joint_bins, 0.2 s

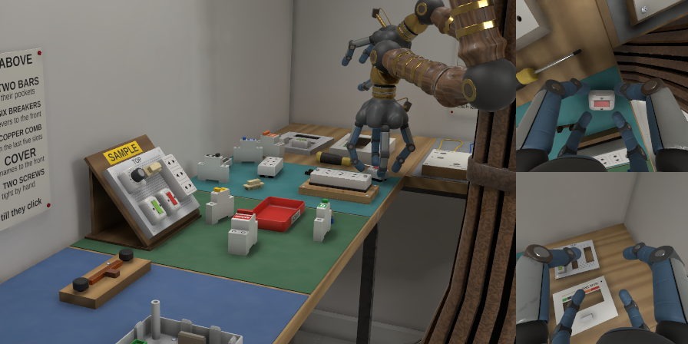R joints 12 -26 -9 137 1 -65 128, 525 -235 231, 72 1 -69, -48 -71 -51, 109, tips 0 -64 179, 64 0 179, 0 65 179, -64 0 179. L joints -2 -27 -29 120 -13 -96 69, 277 31 40, 0 0 -100, -74 -67 0, 67, tips 0 44 179, 43 0 179, 0 -43 179, -43 0 179. Torso joints 578. Camera -685 1543 526, 65 -71 -28, -73 -68 3

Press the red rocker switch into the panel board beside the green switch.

128 128 128 128 128 128 128 143 128 128 128 128 128 128 128 128 128 128 128 128 128 128 129 126 128 131 128 88 128 128 128 128 128 128 128 128 128 128 128 128 128
